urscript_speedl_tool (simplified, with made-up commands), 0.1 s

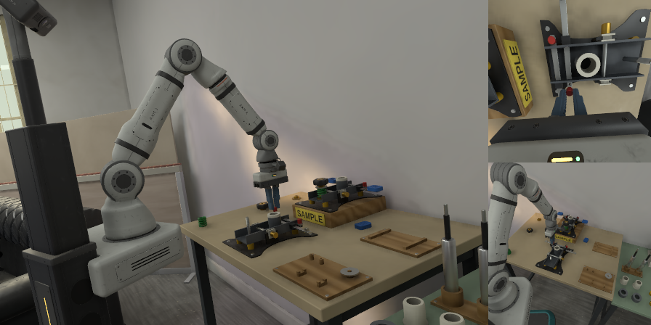R 57 329 1260, 0 100 -1, -88 0 -48, 12. Base. Camera 417, -2 13 99, 99 14 0

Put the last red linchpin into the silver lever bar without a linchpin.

speedl(in_tool([0.004, -0.001, 0.008, 0.00, 0.00, 0.00]), a=5)
rq_move(255)
set_base([0.000, 0.000, 0.00])
